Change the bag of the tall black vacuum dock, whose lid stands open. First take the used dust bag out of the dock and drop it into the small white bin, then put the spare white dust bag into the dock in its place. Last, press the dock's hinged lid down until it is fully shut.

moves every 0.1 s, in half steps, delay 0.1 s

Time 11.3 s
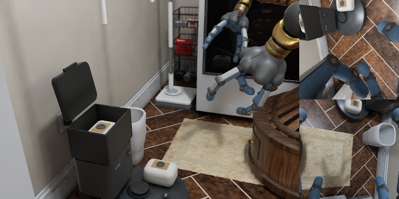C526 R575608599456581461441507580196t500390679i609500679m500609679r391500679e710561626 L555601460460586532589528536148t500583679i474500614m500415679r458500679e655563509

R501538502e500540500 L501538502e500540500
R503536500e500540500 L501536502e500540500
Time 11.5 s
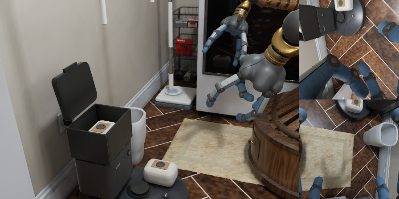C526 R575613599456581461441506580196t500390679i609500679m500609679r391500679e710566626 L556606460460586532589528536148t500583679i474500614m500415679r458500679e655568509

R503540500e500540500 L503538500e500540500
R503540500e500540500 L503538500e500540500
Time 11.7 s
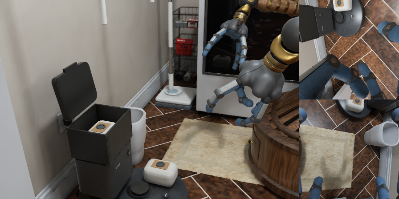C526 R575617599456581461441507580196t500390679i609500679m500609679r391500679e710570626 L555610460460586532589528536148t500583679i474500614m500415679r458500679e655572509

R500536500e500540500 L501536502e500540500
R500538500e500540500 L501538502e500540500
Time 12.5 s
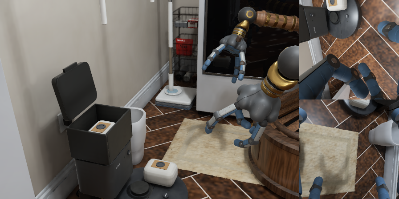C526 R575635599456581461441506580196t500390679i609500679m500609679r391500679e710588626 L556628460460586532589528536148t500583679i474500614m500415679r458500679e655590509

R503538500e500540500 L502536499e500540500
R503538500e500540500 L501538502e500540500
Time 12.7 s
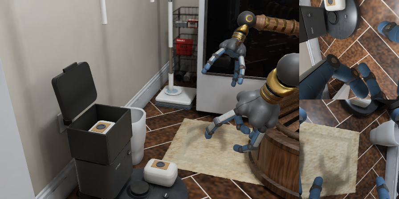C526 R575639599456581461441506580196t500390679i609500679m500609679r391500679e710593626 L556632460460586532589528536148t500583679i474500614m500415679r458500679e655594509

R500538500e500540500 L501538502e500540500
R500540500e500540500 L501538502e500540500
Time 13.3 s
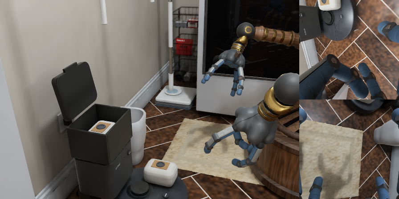C526 R575652599456581461441507580196t500390679i609500679m500609679r391500679e710606626 L555645460460586532589528536148t500583679i474500614m500415679r458500679e655608509

R501512502e500514500 L501512502e500514500
R501506502
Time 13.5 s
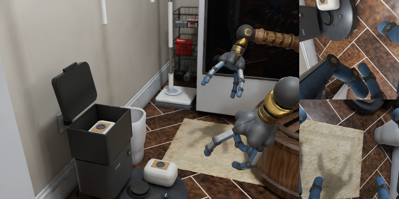C526 R575654599456581461441506580196t500390679i609500679m500609679r391500679e710610626 L556647460460586532589528536148t500583679i474500614m500415679r458500679e654611509

hold
hold
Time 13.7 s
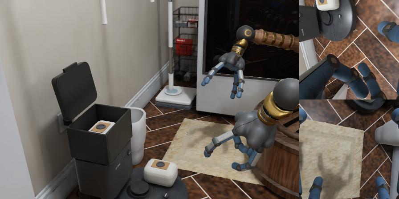C526 R575655599456581461441506580196t500390679i609500679m500609679r391500679e710610626 L556648460460586532589528536148t500583679i474500614m500415679r458500679e654612509

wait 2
Lr506500501
hold
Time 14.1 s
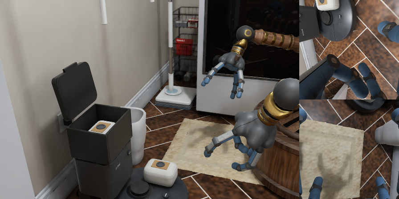C526 R575655599456581461441507580196t500390679i609500679m500609679r391500679e710610626 L556648460460586532589528536148t500583679i474500614m500415679r458500679e654612509

Lr514500495
Lr514500494
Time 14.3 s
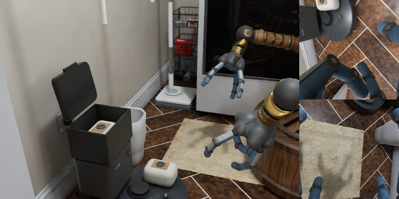C526 R575655599456581461441506580196t500390679i609500679m500609679r391500679e710610626 L556648460460586532589528536148t500583679i474500614m500415679r462500680e654612509

Lr514500494
Lr513500493
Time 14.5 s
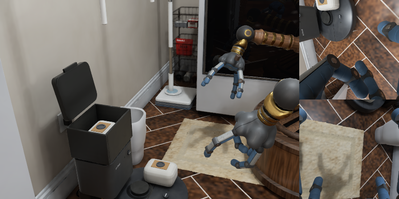C526 R575655599456581461441506580196t500390679i609500679m500609679r391500679e710610626 L556648460460586532589528536148t500583679i474500614m500415679r471500675e654612509

Lr513500493
Lr513500492
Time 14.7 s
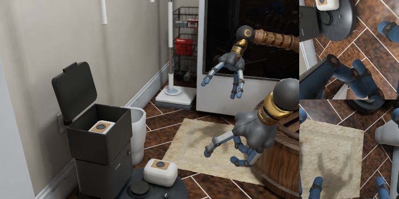C526 R575655599456581461441506580196t500390679i609500679m500609679r391500679e710610626 L556648460460586532589528536148t500583679i474500614m500415679r479500672e654612509

Lr512500492
Lr512500491
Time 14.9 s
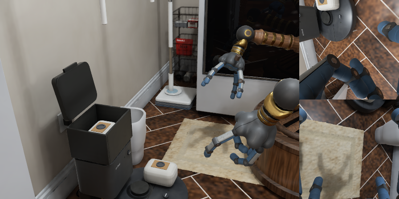C526 R575655599456581461441506580196t500390679i609500679m500609679r391500679e710610626 L556648460460586532589528536148t500583679i474500614m500415679r487500667e654612509

Lr511500491
Lr511500490
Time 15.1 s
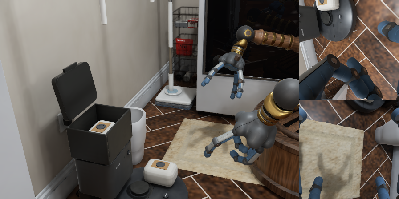C526 R575655599456581461441506580196t500390679i609500679m500609679r391500679e710610626 L556648460460586532589528536148t500583679i474500614m500415679r494500662e654612509

L498498501r508500492
L484494509497498500500r508500492
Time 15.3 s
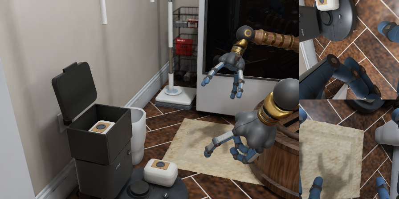C526 R575655599456581461441506580196t500390679i609500679m500609679r391500679e710610626 L556648460460586532589528536148t500583679i474500614m500415679r501500656e654612509

L467486519492496499500r507500492
L448478531486492495500r507500491
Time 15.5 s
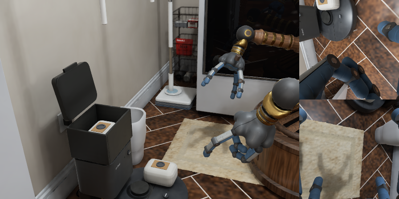C526 R575655599456581461441506580196t500390679i609500679m500609679r391500679e710610626 L554647461460586532589528536148t500583679i474500614m500415679r506500651e654612509

L431472541484490495500r507500491
L421468548481490494500r506500491
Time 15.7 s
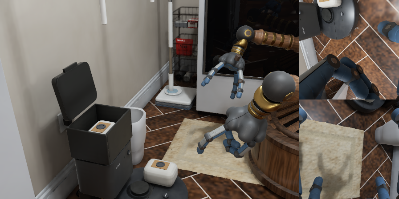C526 R575655599456581461441506580196t500390679i609500679m500609679r391500679e710610626 L548645464461588526588528537148t500583679i474500613m500415679r510500646e653612509

L417466549479490495500i501500501r506500491
L415466550479490495500r506500491
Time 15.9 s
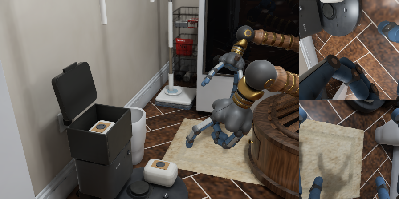C526 R575655599456581461441506580196t500390679i609500679m500609679r391500679e710610626 L540642469462591518588529539148t500583679i473500612m500415679r512500644e649612509

L415468550481488494500r506500491
L416470552484488495500r506500491
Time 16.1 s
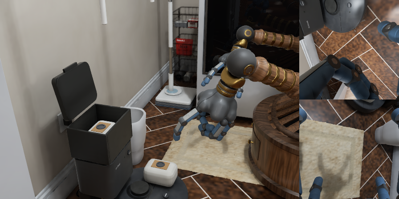C526 R575655599456581461441506580196t500390679i609500679m500609679r391500679e710610626 L530639474463593510587530540148t500583679i473500610m500415679r513500642e642612510

L416472554488490497500r506500491
L417476556492492499500
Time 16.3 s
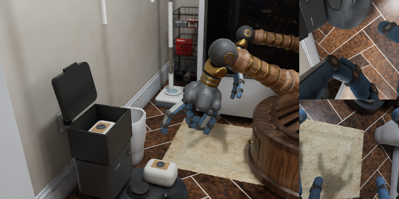C526 R575655599456581461441506580196t500390679i609500679m500609679r391500679e710610626 L521636479465594502585531542148t500583679i474500610m500415679r514500641e634612511

L418480558494492499500r506500491
L419484559498492501500
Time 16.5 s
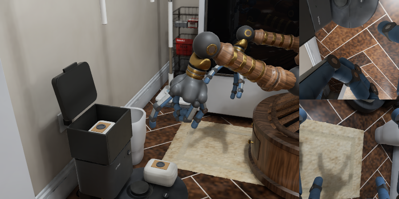C526 R575655599456581461441506580196t500390679i609500679m500609679r391500679e710610626 L511633485466594498584531544148t500583679i474500610m500415679r514500640e625611513

L419488559500494503500
L419490559502494503500
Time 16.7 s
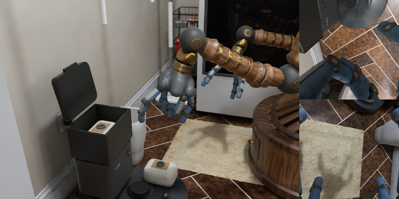C526 R575655599456581461441506580196t500390679i609500679m500609679r391500679e710610626 L502632492467594496583531546148t500583679i474500610m500415679r514500640e617609516

L419490559507494502500
L416488554509494498500
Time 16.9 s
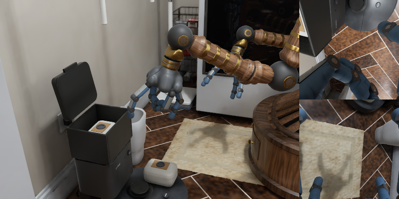C526 R575655599456581461441506580196t500390679i609500679m500609679r391500679e710610626 L493631498466594496582531549148t500583679i474500610m500415679r514500640e610607518

L414486548508494494500
L410482544507494490500
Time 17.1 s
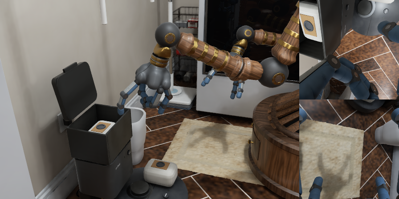C526 R575655599456581461441506580196t500390679i609500679m500609679r391500679e710610626 L483630505467595498581529552148t500583679i474500610m500415679r514500640e601604521

L410480539508494487500
L411478531507494482500
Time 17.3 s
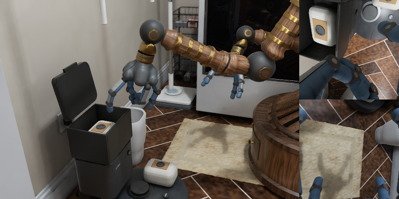C526 R575655599456581461441506580196t500390679i609500679m500609679r391500679e710610626 L473628510472596500581524554148t500583679i474500610m500415679r514500640e589598523

L416480524506494481500
L433482517505494484500e409424495
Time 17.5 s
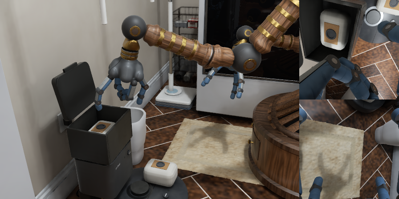C526 R575655599456581461441506580196t500390679i609500679m500609679r391500679e710610626 L463627514479598502581516557148t500583679i474500610m500415679r515500640e576590525

L453484510504496489500
L477490502504498495500
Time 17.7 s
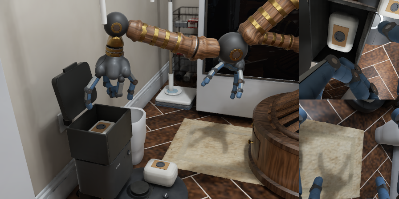C526 R575655599456581461441506580196t500390679i609500679m500609679r391500679e710610626 L455625516486599503580509559148t500583679i474500610m500415679r515500640e565581525

hold
L502498499
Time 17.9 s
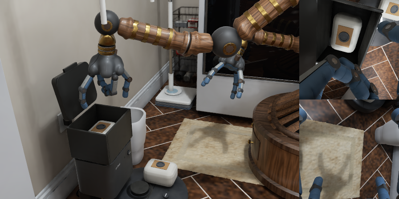C526 R575655599456581461441506580196t500390679i609500679m500609679r391500679e710610626 L452624516489599504580506560148t500583679i474500610m500415679r515500640e561576525

hold
hold
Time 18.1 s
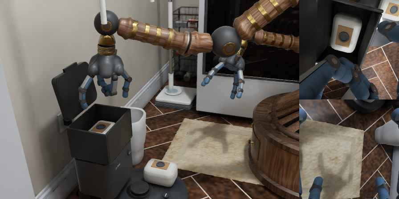C526 R575655599456581461441506580196t500390679i609500679m500609679r391500679e710610626 L452624516489599505580506560148t500583679i474500610m500415679r515500640e561576525

hold
L493518500499500498500
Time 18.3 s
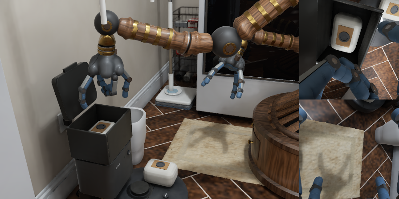C526 R575655599456581461441506580196t500390679i609500679m500609679r391500679e710610626 L452624516489599505580506560148t500583679i474500610m500415679r515500640e561576525

L484540499496500495500
L477562499496500495500
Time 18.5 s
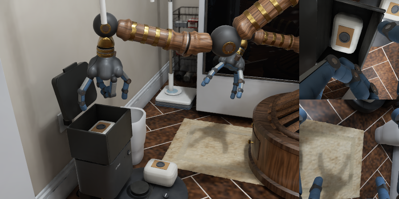C526 R575655599456581461441506580196t500390679i609500679m500609679r391500679e710610626 L451627516490599504580506560148t500583679i474500610m500415679r515500640e561576524

L474576502496500495500
L480580503
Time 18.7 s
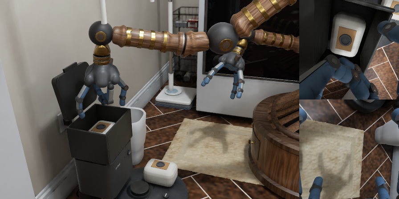C526 R575655599456581461441506580196t500390679i609500679m500609679r391500679e710610626 L448635516493600503580504560148t500583679i474500610m500415679r515500640e558573524

L487576502500500500500
L492570503
